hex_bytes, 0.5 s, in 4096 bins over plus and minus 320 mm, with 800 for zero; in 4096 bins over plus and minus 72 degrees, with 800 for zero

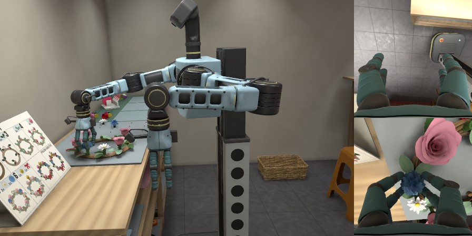R -434 438 1282, -1 100 0, 16 0 99, 33, tips 19 -25 131, 19 24 131, -19 24 130, -19 -25 131. L -60 355 764, 0 100 0, -5 0 100, 112, tips 19 66 131, 19 -66 131, -19 -66 131, -19 66 131. Base. Camera 513, -1 25 97, 100 5 0

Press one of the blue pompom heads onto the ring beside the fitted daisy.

8027FE81B800800800DCB80283D7E380079F7D48007A07D280085A7D3800800800800800800000800800800800800800800800800800800800800800800
